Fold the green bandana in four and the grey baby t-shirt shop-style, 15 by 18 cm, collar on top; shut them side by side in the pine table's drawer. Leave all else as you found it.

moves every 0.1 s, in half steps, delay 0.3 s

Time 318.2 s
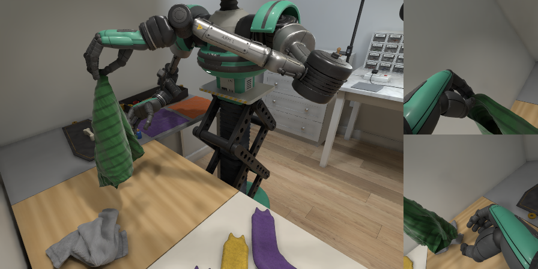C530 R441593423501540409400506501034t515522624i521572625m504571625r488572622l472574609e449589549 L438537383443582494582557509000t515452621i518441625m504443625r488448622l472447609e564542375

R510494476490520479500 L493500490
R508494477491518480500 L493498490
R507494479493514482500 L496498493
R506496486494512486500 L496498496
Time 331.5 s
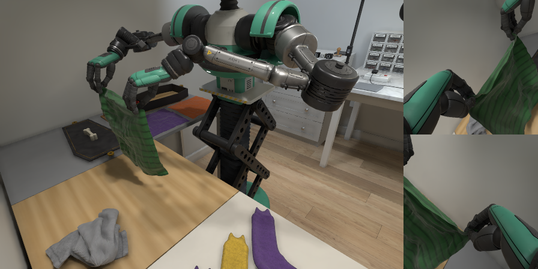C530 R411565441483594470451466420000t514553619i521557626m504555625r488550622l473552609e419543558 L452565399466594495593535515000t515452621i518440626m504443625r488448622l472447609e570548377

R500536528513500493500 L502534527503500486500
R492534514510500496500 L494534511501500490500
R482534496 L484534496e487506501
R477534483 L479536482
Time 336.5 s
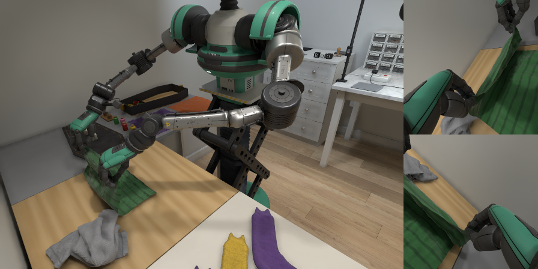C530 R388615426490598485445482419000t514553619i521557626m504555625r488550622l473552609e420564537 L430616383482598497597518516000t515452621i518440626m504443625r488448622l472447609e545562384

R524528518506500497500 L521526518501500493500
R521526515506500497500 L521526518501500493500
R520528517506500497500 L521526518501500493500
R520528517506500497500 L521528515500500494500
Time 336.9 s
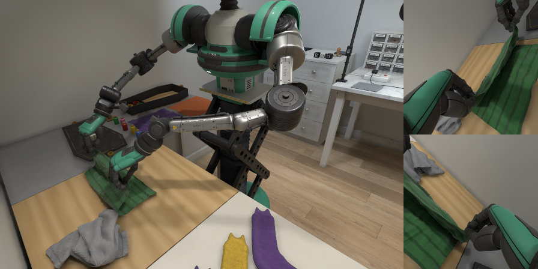C530 R393621430492599488444486418000t514553619i521557626m504555625r488550622l473552609e422565540 L434621387485599498598515516000t515452621i518440626m504443625r488448622l472447609e549564384

R520528517506500497500 L518528515500500494500
R518528515504500496500 L518528515501500493500
R516526513504500496500 L517526514501500493500
R514524511506500497500 L516526513501500493500
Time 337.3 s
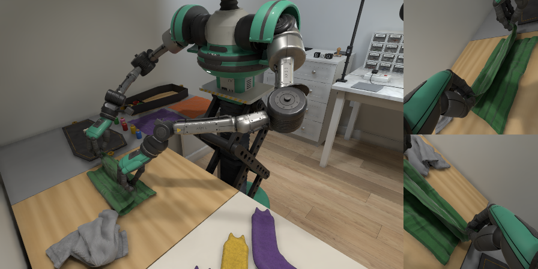C530 R398627433494600492444490418000t514554619i521557626m504555625r488550622l473552609e423566541 L439627390490599498598510516000t515452621i518440626m504443625r488448622l472447609e551566385

R514524511506498497500 L511524511500500494500e500502500
R511522511506498497500 L510522510500500494500
R510522510506500497500 L509520508500500494500
R509518508 L509518508501500496500
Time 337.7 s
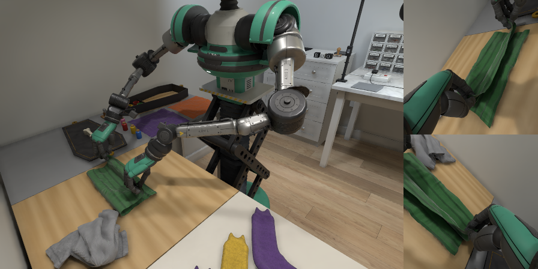C530 R401632436497600495444494417000t514554619i521557626m504555625r488550622l473552609e424568542 L442632393495600500599505516000t515452621i518440626m504443625r488448622l472447609e551568386

R507516507503500497500e499498499 L507518507501500496500
R503514506503500497500 L506514506501500496500
R501510504503500497500 L504510504
R503508503 L503506503500500497500
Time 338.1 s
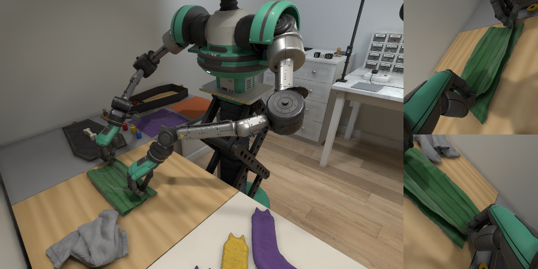C530 R403636438499600498444497417000t514554619i521557626m504555625r488550622l473552609e424569542 L444636395498600500599502516000t515451621i518440626m504443625r488448622l472447609e551569387

hold
L500500500
hold
hold
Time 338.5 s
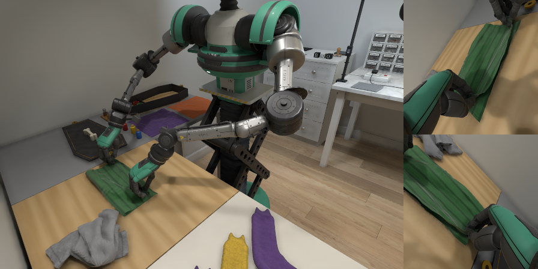C530 R404639439500600499444500417000t514554619i521557626m504555625r488550622l473552609e424569542 L445638396500600500599500516000t515451621i518440626m504443625r488448622l472447609e551569387

R500498503t505519488i499478490m501492496r500501500l499501500 L503500500t504476485i502522491m501509495r500499500l500498500
R501500504t503501498i499491495m501500498r499508500l499506500 L506500500t502493496i502510496m501501498r500492500l499493500
R504500507t501480505i500507500m500510501r500514500l500513500 L508500500t500515503i503497499m500492500r500485500l500488500
R504500507t502472506i501512500m500510500r500517500l500515500 L508500500t500523504i504492500m500489500r500489500l500487500
R504500507t502469506i501512500m500511501l500509500 L507500501t499526503i503491500m500489500r500491500l501490500
R504502504t501485502i500506499m500506500l500507500 L506500503t499514501i501494500m500495500l501494500
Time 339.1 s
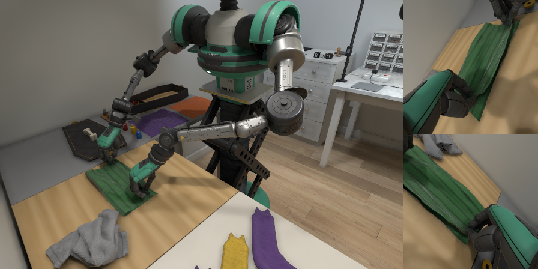C530 R404639439500600499444500417000t513553618i520557625m504557624r487555622l472556609e424569542 L445638396500600500599500516000t516452621i518440626m504442625r488443622l472442609e551569387

R506502506t500496500m500502500r500501500 L507500501t500504500i500498500
R506500506i500499500 L507500501t500499500l500499500
R504500507t500502500 L507500501
R503500506 L507502501
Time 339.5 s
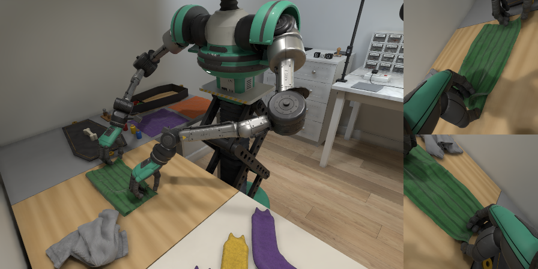C530 R405639440500600499444500417031t515523624i521569625m504569625r487569622l472569610e425568544 L447639396500600500599500516030t515476624i521432625m504431625r488432622l473430609e552569387

hold
L501500501
hold
hold
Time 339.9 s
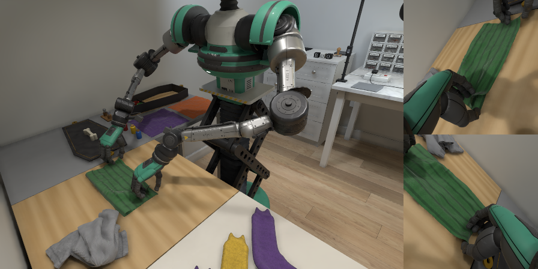C530 R405639442500600499444500417028t515525624i521568625m504569625r487569622l472571610e425568545 L448639396500600500599500516029t515475624i521431625m504431625r488432622l473429609e553569387

R503498503t500498500i500502500m500502500r500502500l500502500 L504498501t500502500i500498500m500498500r500498500l500498500
R506498506 L507498501
R507496510 L513496501i500499500r500498500
R509494511t500497500i500503500m500502500r500503500l500503500 L516494501t500503500i500497500m500497500r500496500l500496500
R509490514t500496500i500504500m500504500r500504500l500504500 L517490503t500504500i500496500m500496500r500496500l500495500
R509486514 L516486504
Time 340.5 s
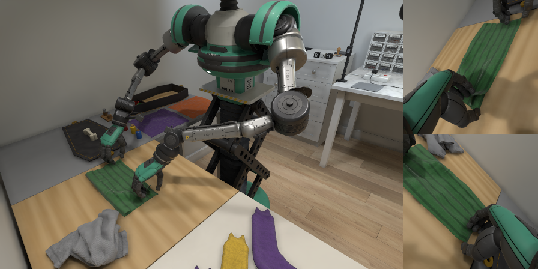C530 R406639442500600499444500417031t515524624i521570625m504570625r487570622l472573610e425568545 L449639396500600500599500516032t515477624i521430625m504430625r488430622l472428609e554569387

R509472511r500502500 L514474503
R507460510 L511460503r500499500
R506452508 L510452501500502500500
R507454507501496499500 L510452499500506500500
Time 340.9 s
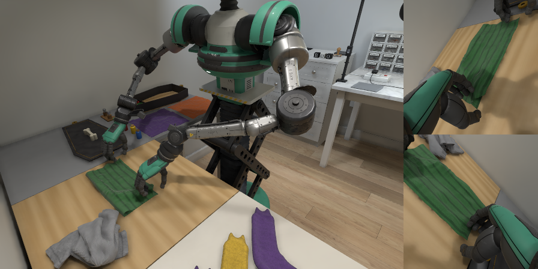C530 R408637445500600499444500417039t515520624i521574625m504574625r487574622l472576610e425566548 L452637397500600500599500516039t515480624i521426625m504426625r488426622l472423609e557568386

R510460504500484500500 L510460493500516500500
R511466503500474500500 L508466486500526500500
R517472500500470500500 L507472479500532500500
R524474496501470499500 L507474470501532499500
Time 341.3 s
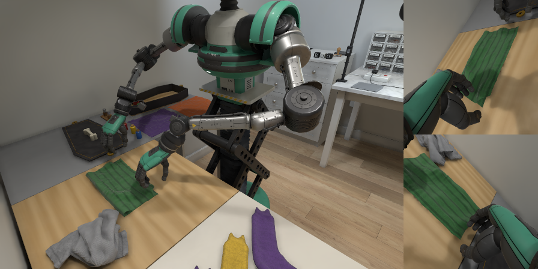C530 R409628447500600500446500416039t515520624i521574625m504574625r487575622l472576610e424562551 L454627397500600500599500513040t515481624i521426625m504426625r487425622l472423609e560565384

R532476493501468499500 L505476463501534499500e501466484
R535476490500468500500 L507478456500534500500
R541480487500468500500 L505480449500534500500
R544484484500470500500 L505484443500532500500
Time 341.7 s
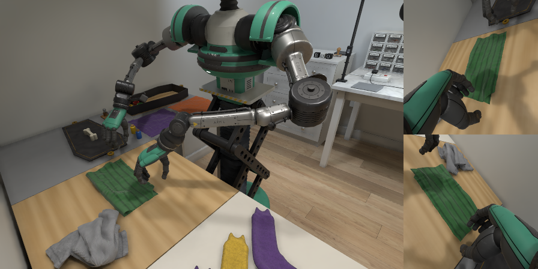C530 R413622446500600500464500407039t515520624i521574625m504574625r487575622l472576610e422558553 L456622392500600500600500492040t515481624i521426625m504426625r487425622l472423609e562560381

R545490483500472500500 L503488443501530501500
R541494484500476500500 L503492449501526501500
R532496487501480499500 L501496459500522500500
R524498490501486499500 L501496467499516499500
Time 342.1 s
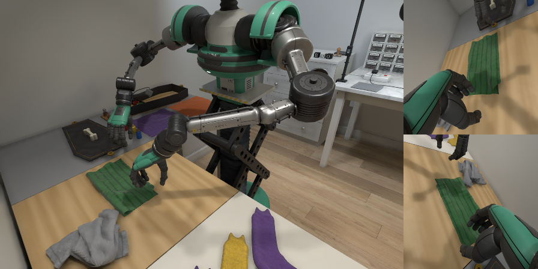C530 R421618444500600500486500401039t515520624i521574625m504574625r487575622l472576610e421557552 L457618382500600500595500469040t515481624i521426625m504426625r487425622l472423609e561555379

R511498494
L500498494500502500500
hold
hold
